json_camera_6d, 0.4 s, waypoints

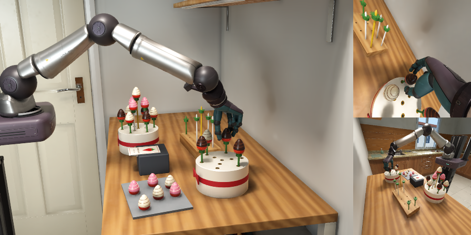R 165 57 1241, 3 96 27, 72 -21 66, 45, tips 15 16 124, 23 77 125, 6 77 125, -10 41 64, -22 40 58. Base. Camera 550, -3 -96 -26
{"arm": {"position": [0.165, 0.057, 1.241], "rotation": [-0.693, -0.172, 0.701, 0.721, -0.208, 0.661], "gripper": 0.045, "thumb": [0.015, 0.016, 0.124], "index": [0.023, 0.077, 0.125], "middle": [0.006, 0.077, 0.125], "ring": [-0.010, 0.041, 0.064], "little": [-0.022, 0.040, 0.058]}, "base": [0.000, 0.000, 0.000]}

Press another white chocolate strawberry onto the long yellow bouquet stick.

{"arm": {"position": [0.122, 0.004, 1.208], "rotation": [-0.693, -0.171, 0.701, 0.721, -0.207, 0.662], "gripper": 0.045, "thumb": [0.015, 0.016, 0.124], "index": [0.023, 0.077, 0.125], "middle": [0.006, 0.077, 0.125], "ring": [-0.010, 0.041, 0.066], "little": [-0.021, 0.040, 0.058]}, "base": [0.000, 0.000, 0.000]}
